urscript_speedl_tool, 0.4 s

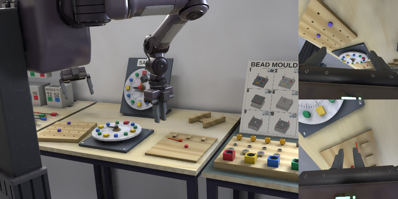R 9 471 1388, 0 100 0, 74 0 67, 23. L -350 427 1680, 26 84 -48, 88 0 48, 110. Base. Camera 571, -2 27 96, 100 7 0

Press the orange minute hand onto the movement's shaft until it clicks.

speedl(in_tool([-0.147, 0.072, 0.090, 0.01, 0.00, -0.68]), a=5) # right
rq_move(202) # right
speedl(in_tool([0.000, 0.000, 0.000, 0.00, 0.00, 0.00]), a=5) # left
rq_move(1) # left
set_base([0.000, 0.000, 0.000])
